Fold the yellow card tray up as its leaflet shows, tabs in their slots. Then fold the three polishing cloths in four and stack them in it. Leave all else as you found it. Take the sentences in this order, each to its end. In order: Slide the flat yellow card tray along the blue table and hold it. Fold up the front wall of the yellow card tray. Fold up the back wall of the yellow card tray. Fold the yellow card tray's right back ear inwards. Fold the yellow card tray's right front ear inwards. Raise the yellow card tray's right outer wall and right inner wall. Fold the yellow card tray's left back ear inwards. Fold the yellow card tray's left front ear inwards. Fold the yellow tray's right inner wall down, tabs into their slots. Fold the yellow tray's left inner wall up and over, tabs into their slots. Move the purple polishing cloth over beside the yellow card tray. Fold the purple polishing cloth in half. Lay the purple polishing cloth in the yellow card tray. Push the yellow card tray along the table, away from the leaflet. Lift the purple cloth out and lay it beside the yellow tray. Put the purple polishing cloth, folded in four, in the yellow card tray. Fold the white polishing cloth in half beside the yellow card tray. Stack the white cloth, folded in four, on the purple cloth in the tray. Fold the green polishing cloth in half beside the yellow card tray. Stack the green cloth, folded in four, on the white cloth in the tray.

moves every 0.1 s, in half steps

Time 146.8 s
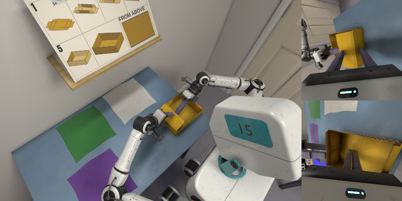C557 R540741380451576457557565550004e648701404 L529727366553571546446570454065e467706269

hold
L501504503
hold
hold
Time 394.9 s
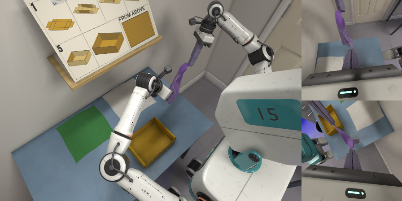C557 R554672418477594474489524596001e628645407 L525683382541581542570502429002e474652285

R504522513509474506500 L493490504490502510500
R502522513509476506500 L492490506492502509500
R500522511509476506500 L492490506492502509500
R502524510509474508500 L493490504490502510500
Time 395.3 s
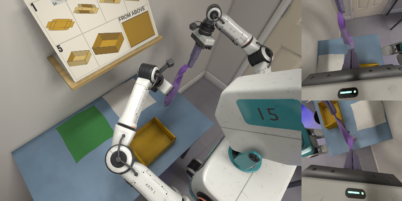C557 R555677420478595476469517594001e629647407 L523680383536586536569502428002e478647290

R504524510509474508500 L493490504490502510500
R503526511509474506500 L494490506490500510500
R500526508509474506500 L494490506490500510500
R500526508509474506500 L494490506490502510500
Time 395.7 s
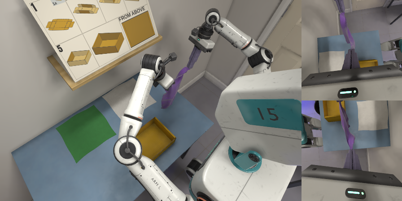C557 R555683422478595477450509586001e631650408 L522678384529591529568501427002e484642295

R502524510509476506500 L494490506490502510500
R500522508507478507500 L496490507492502509500
R500522506507480507500 L496490507493502507500
R500518503506484506500 L497492506494500506500
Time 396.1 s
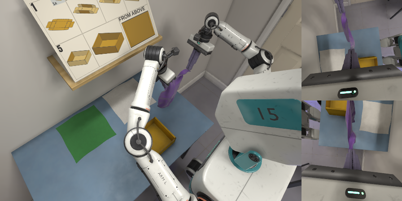C557 R555688424477595479437502577001e632653408 L521676386524594522567500426002e492638300

R500512503503488503500 L497496503496500504500
L499498501
hold
hold
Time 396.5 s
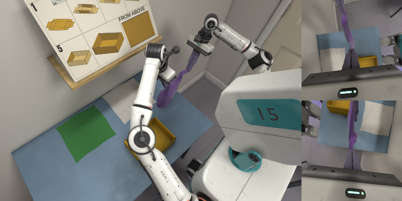C557 R555689424477595479434501575001e633654408 L521676386523595521567500426002e494637302

hold
hold
hold
hold
